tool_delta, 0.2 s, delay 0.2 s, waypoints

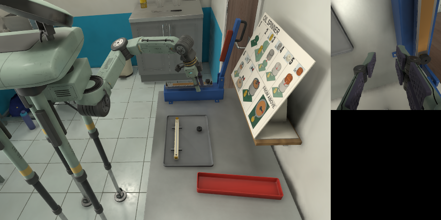R 120 641 963, 28 95 10, 25 -18 95, 36. Base. Camera 778, -5 63 77, 100 8 0

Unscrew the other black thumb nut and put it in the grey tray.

R505520496508507517500 B500500500
